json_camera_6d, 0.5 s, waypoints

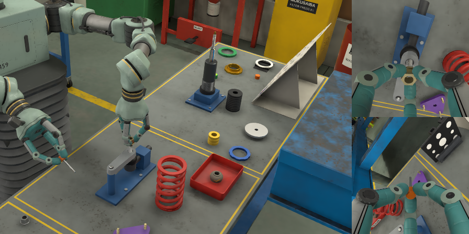R -292 100 1129, 69 71 -15, -54 65 54, 8, tips 0 -11 146, 10 7 146, -11 6 146. L -134 64 1342, -8 81 58, 96 -8 25, 14, tips 0 12 146, 13 -7 147, -15 -9 146. Base. Camera 995, 7 -82 -57
{"right": {"position": [-0.292, 0.100, 1.129], "rotation": [-0.480, 0.289, -0.828, -0.542, 0.645, 0.539], "gripper": 0.008, "thumb": [0.000, -0.011, 0.146], "index": [0.010, 0.007, 0.146], "middle": [-0.011, 0.006, 0.146]}, "left": {"position": [-0.134, 0.064, 1.342], "rotation": [-0.252, -0.576, 0.778, 0.965, -0.084, 0.250], "gripper": 0.014, "thumb": [0.000, 0.012, 0.146], "index": [0.013, -0.007, 0.147], "middle": [-0.015, -0.009, 0.146]}, "base": [0.000, 0.000, 0.000]}

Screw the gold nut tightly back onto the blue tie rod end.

{"right": {"position": [-0.292, 0.101, 1.129], "rotation": [-0.484, 0.288, -0.827, -0.530, 0.655, 0.538], "gripper": 0.000, "thumb": [0.000, -0.001, 0.141], "index": [-0.008, -0.001, 0.135], "middle": [0.009, -0.002, 0.134]}, "left": {"position": [-0.135, 0.072, 1.347], "rotation": [-0.252, -0.576, 0.778, 0.965, -0.084, 0.250], "gripper": 0.000, "thumb": [0.000, 0.005, 0.143], "index": [0.002, -0.001, 0.140], "middle": [-0.006, -0.004, 0.141]}, "base": [0.001, 0.000, 0.000]}
